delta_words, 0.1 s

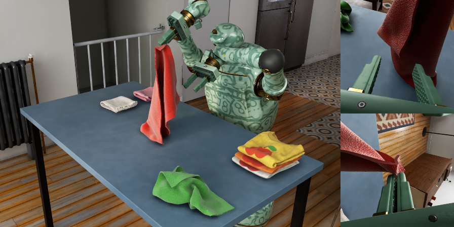R -30 327 1443, -69 61 -39, -35 -75 -56, 3. L 91 521 1484, -65 53 -54, -64 0 77, 50. Base. Camera 1553, 0 40 92, 100 0 0

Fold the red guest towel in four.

R right 0 tipaway 0 open 1 L left 12 down 11 near 14 ccw 2 B500500500
